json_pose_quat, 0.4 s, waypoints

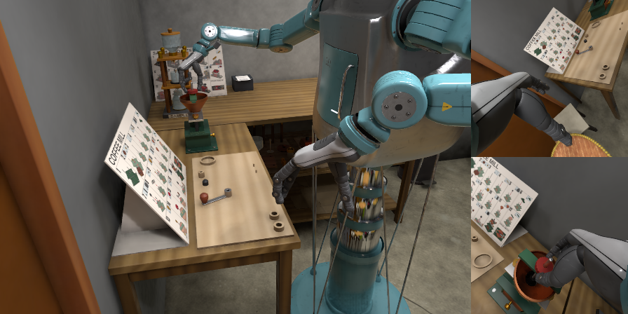R 489 -475 237, -4 21 -98, 98 18 0, 24, tips 15 18 124, 15 70 126, 7 45 62. L 309 350 241, 0 0 -100, -86 50 0, 96, tips 15 12 123, 21 -106 124, 4 -106 125. Base. Camera 509 822 588, -12 -88 -46, -99 16 -5
{"right": {"position": [0.489, -0.475, 0.237], "rotation": [0.084, -0.636, -0.763, -0.071], "gripper": 0.024, "thumb": [0.015, 0.018, 0.124], "index": [0.015, 0.070, 0.126], "middle": [0.007, 0.045, 0.062]}, "left": {"position": [0.309, 0.350, 0.241], "rotation": [0.002, -0.498, 0.867, 0.000], "gripper": 0.096, "thumb": [0.015, 0.012, 0.123], "index": [0.021, -0.106, 0.124], "middle": [0.004, -0.106, 0.125]}, "base": [0.000, 0.000, 0.000]}

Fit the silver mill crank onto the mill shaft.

{"right": {"position": [0.489, -0.475, 0.240], "rotation": [0.078, -0.637, -0.764, -0.067], "gripper": 0.033, "thumb": [0.015, 0.013, 0.124], "index": [0.015, 0.078, 0.126], "middle": [0.007, 0.044, 0.070]}}
